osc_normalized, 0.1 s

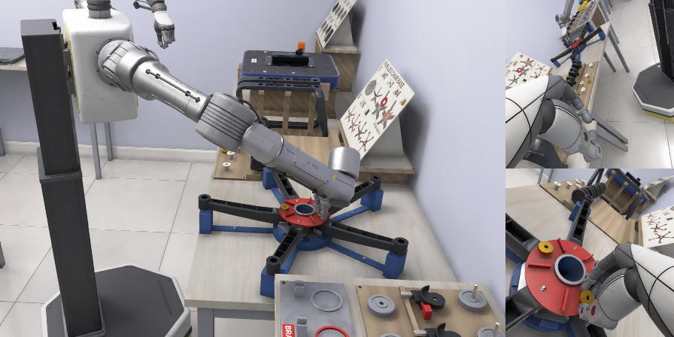R 545 -506 875, -1 -1 -100, 37 93 -1, 17, tips 16 33 133, 26 65 135, 6 67 135, -11 47 60. L 365 579 1093, 0 0 -100, -17 99 0, 4, tips 17 -36 122, 19 -66 124, 7 -47 80, -11 -43 71. Base. Camera -117 -1516 1620, 36 81 -46, 92 -38 4

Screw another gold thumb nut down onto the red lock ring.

[0.000, 0.000, 0.000, -0.004, 0.006, -0.336, 0.96, 0.000, 0.000, 0.000, 0.000, 0.000, 0.000, 0.000, 0.000, 0.000, 0.000, 0.000, 0.000, -0.001, -0.002, 0.002, 0.000, 0.000, 0.000, 0.93, 0.000, 0.000, 0.000, 0.000, 0.000, 0.000, 0.000, 0.000, 0.000, 0.000, 0.000, 0.000, 0.000, 0.000, 0.000]
